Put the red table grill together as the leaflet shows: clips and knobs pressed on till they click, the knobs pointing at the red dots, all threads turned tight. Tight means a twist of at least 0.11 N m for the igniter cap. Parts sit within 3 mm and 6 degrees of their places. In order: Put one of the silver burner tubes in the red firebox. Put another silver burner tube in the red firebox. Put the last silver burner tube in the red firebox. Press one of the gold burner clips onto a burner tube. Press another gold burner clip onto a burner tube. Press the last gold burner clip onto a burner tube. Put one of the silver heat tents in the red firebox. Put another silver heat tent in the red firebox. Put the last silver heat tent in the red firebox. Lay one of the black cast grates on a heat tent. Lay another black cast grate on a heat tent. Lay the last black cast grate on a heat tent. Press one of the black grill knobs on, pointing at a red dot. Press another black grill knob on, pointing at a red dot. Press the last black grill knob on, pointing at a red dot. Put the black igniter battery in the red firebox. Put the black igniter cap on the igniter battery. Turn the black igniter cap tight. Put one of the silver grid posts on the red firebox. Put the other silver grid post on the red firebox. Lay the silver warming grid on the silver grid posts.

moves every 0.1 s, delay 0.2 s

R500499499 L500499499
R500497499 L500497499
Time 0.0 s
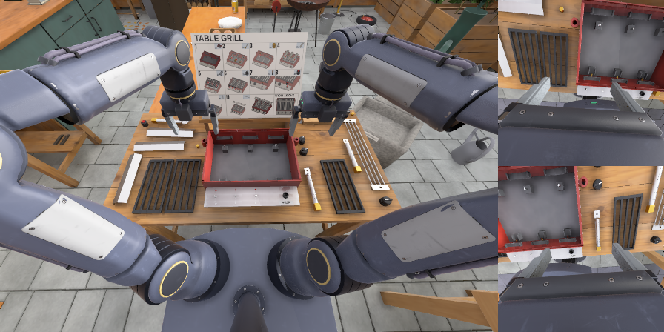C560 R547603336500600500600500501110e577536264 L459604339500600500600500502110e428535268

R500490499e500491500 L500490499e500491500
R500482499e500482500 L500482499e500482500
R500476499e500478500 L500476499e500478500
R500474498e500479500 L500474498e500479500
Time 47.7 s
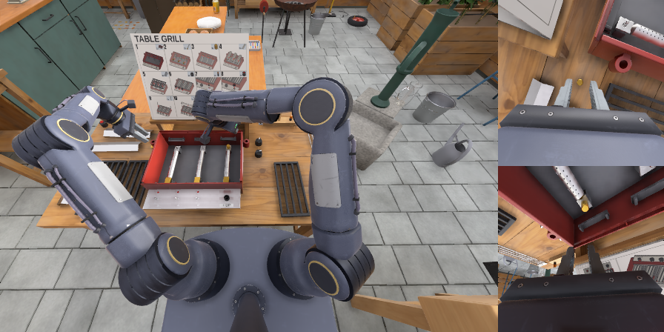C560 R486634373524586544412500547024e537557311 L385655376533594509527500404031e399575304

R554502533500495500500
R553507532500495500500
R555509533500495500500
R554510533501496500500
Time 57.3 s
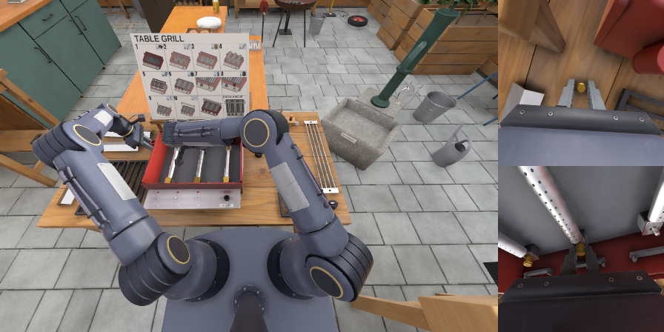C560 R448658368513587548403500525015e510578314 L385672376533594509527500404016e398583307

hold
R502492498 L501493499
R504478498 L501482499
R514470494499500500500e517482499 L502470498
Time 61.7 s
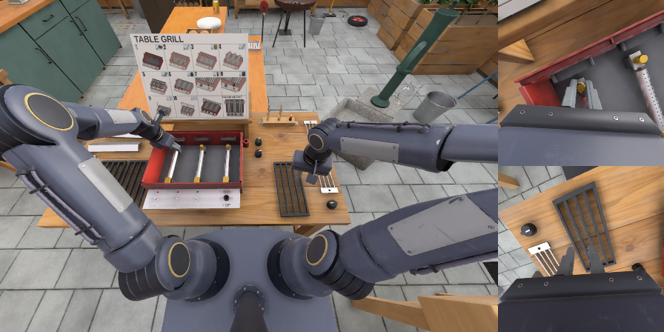C560 R548644319500600500403500525024e585539267 L419659368517594530587500451015e415551293

L500505499
L500507499
L500508498
L500509499
hold
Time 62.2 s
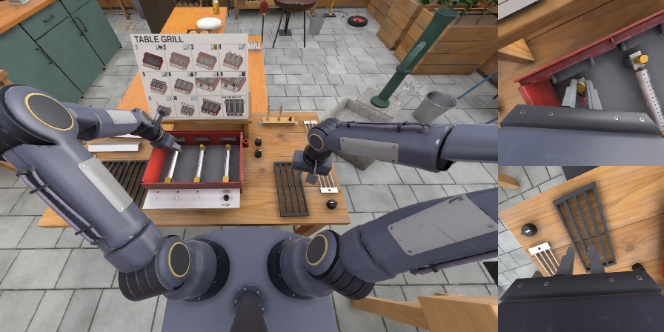C560 R548644319500600500403500525024e585540267 L418659368517594530587500451015e415551293

L500507499
L500504499
L500500499
L500498499
L500497499
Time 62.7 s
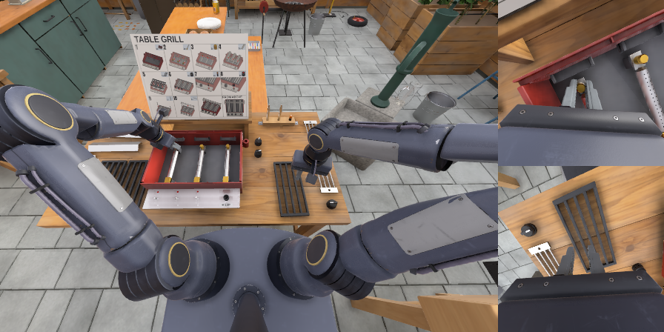C560 R548644319500600500403500525024e585540267 L419659368517594530587500451015e415551293

hold
hold
L500497499500500500510
L500497499500500500509
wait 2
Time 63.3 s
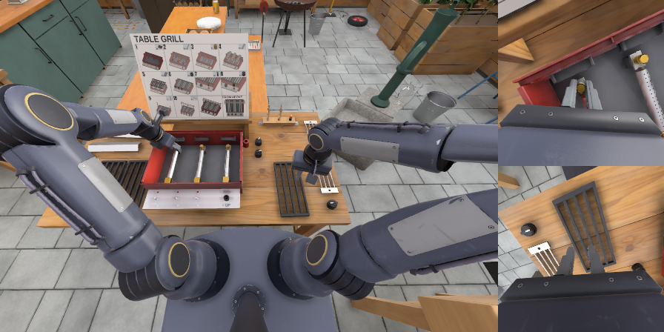C560 R548644319500600500403500525024e585539266 L419659367517594530587500451015e415551292

hold
hold
L501497499
R501499498 L500485499
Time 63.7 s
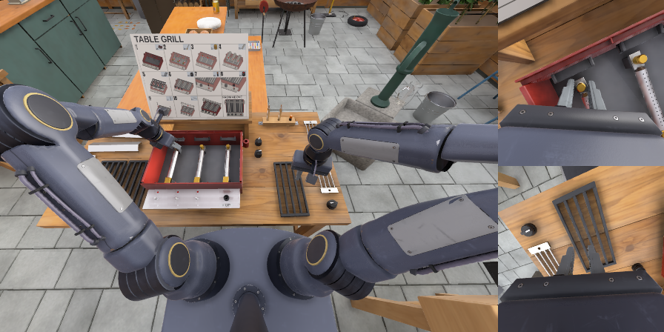C560 R548644319500600500403500525024e585539267 L419658367517594530587500451024e415550292

R502499498 L500471499
L500459498
L500454499
L500459499
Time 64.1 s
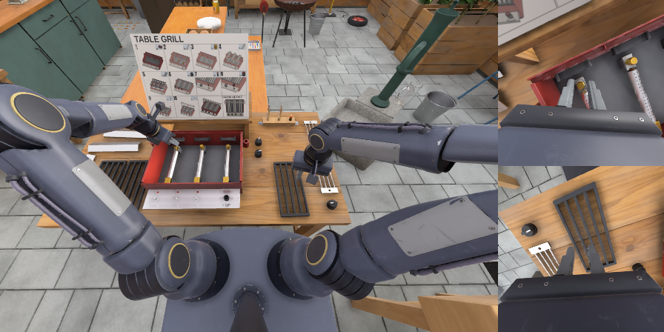C560 R548644319500600500403500525024e585539266 L419650367517594530587500451024e417548289

L501468499
L501483499
L500493500
hold
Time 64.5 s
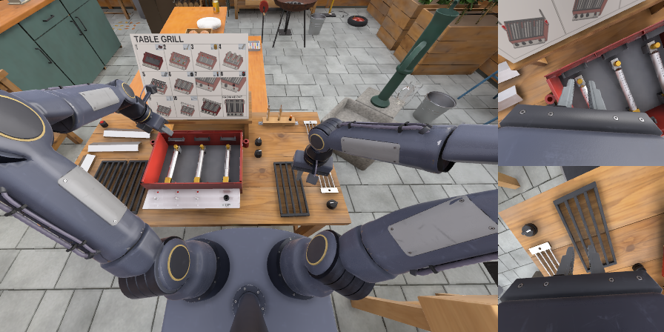C560 R548644319500600500403500525024e585539266 L419634367517594530587500451024e419543281

hold
hold
hold
B500504500
B500515499
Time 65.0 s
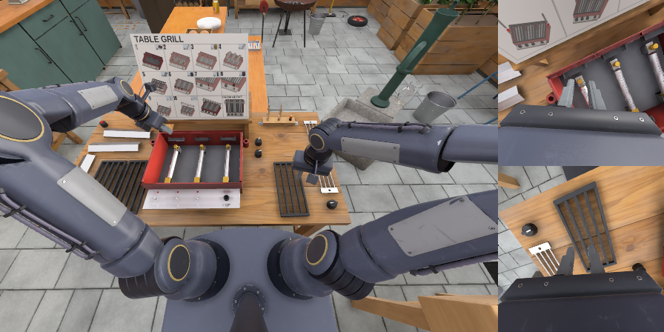C560 R548644319500600500403500525024e585539266 L419633367517594530587500451024e419542281

B500530499
B501543499
B501553498
B501556498
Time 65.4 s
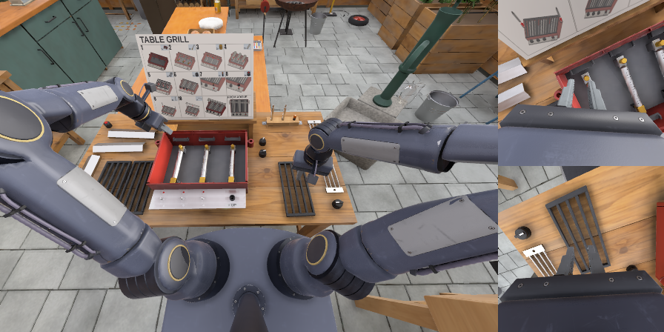C560 R548644319500600500403500525024e586539266 L418633367517594530587500451024e420542281

B501553498
B501546498
B500533499
B500517500
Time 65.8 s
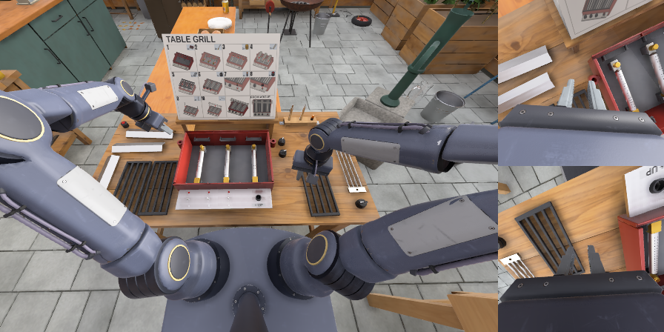C560 R549644319500600500403500525024e588539266 L419634367517594530587499451024e422542281

hold
hold
hold
hold
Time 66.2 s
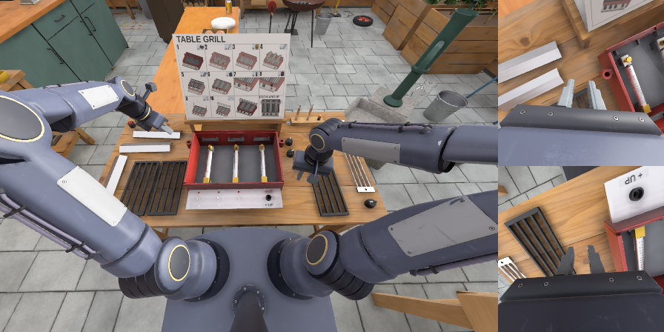C560 R549644319500600500403500525024e585539266 L419633368517594530587500451024e419542281

hold
hold
hold
R506499499500507500540 L488501501499505501540
R512498498500514500540 L475503503497511502540
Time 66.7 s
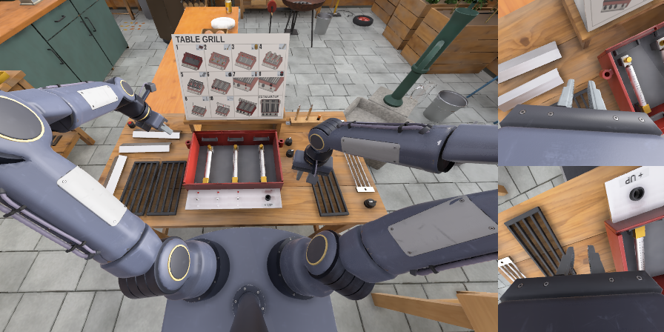C560 R548644319500600500403500525024e585539266 L419633367517594530587499451024e419542281

R513498499500521500540 L466505504495518504540
R512499498500526500540 L463505504494524505540
R511499499500529500530 L459506505494528507540
R511498498500531500500 L456506505494530508527
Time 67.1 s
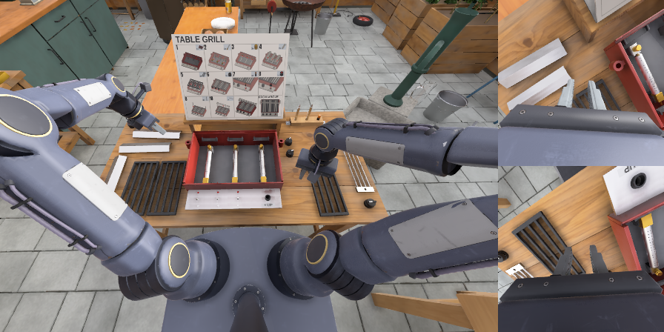C560 R552643318500600500410500543038e584538264 L409635369518596523578500438029e415546286

R512498498500532500500 L454506506495531510500
R512499498500531500500 L456506506496530510500
R513499499500533500500 L457505506497529510500
R512498499500532500500 L462504506498525509500
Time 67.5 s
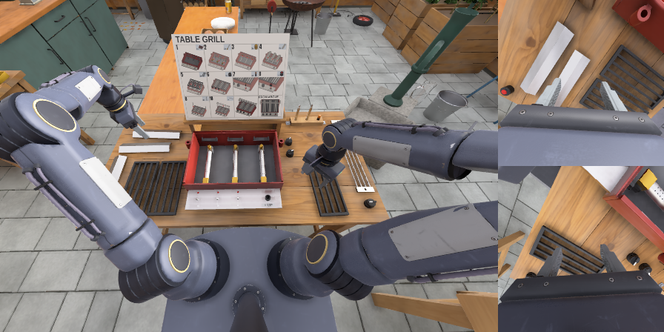C560 R557643318500600500438500579068e583537260 L391638371513599506544500410071e410558297

R512498498500532500500 L467503505500519507500
R512498498500532500500 L474503504500512504500
R512499499500533499500 L484502502500506502500
R512499499500532499500
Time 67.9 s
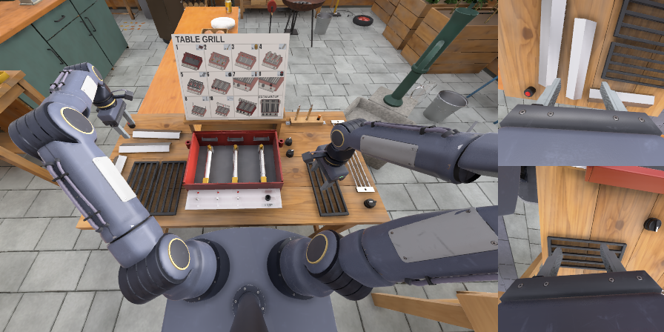C560 R562642318500600500482500598068e582537258 L374640374502600500508500400071e406568304

R512499498500532500500
R513498498500532500500
R512498499500532500500
R512499499500532500500
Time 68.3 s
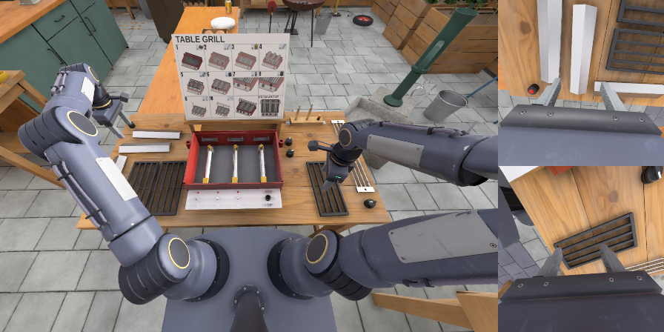C560 R567642317500600500532500595068e581536256 L369641375500600500503500400071e404571306

R512499498500531500500
R512498498500532500500
R512498499500532500500
R512499499500532500500
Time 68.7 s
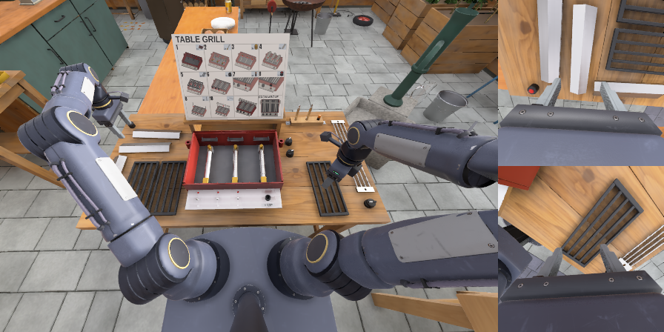C560 R573642317500600500572500569068e581536255 L369641375500600500503500400071e404571306

R511499498500529500500
R511499498500526500500
R512498498500521500500
R512498499500515500500
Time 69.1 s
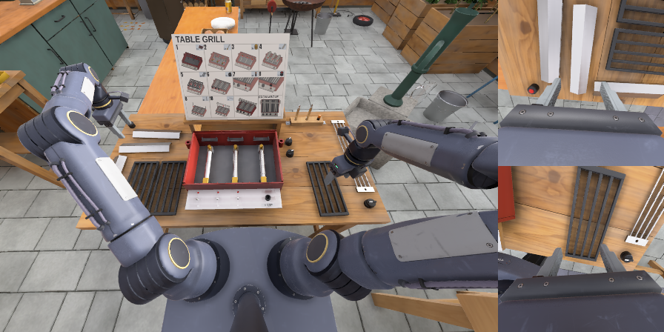C560 R577641317500600500596500529068e580536254 L369641375500600500503500400071e404571306

R508499499501508500500
hold
hold
hold
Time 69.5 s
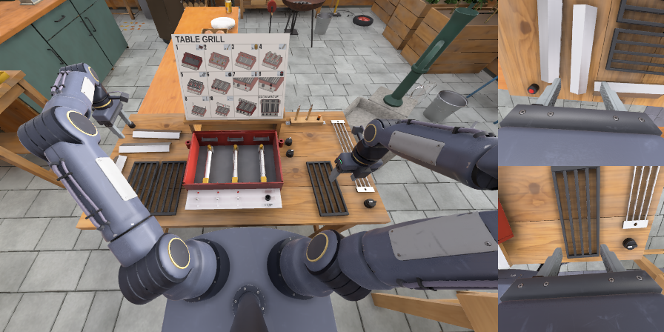C560 R582641317500600500600500505068e580536253 L369641375500600500503500400071e404571306

L504508500
L507519500
L510529500
L510535500
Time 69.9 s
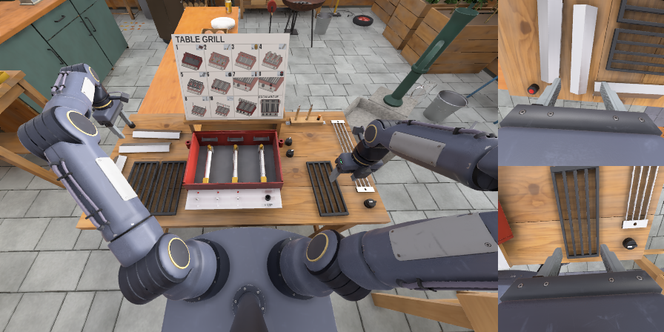C560 R582641317500600500600500505068e580536253 L370642375500600500503500400071e404571306

L509539500
L508540500
L505536500
L502531499
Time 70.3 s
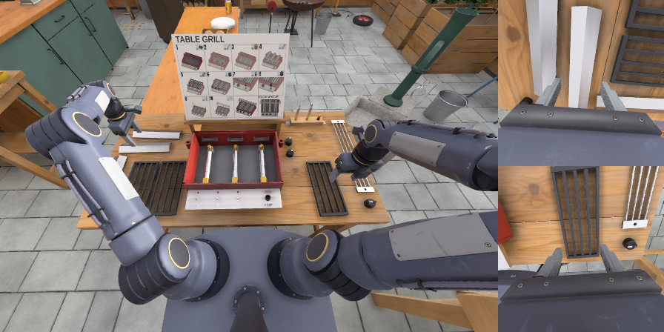C560 R582641317500600500600500505068e580536253 L374657376500600500503500400071e404574308

L500522499
L501515499
L501507499
hold
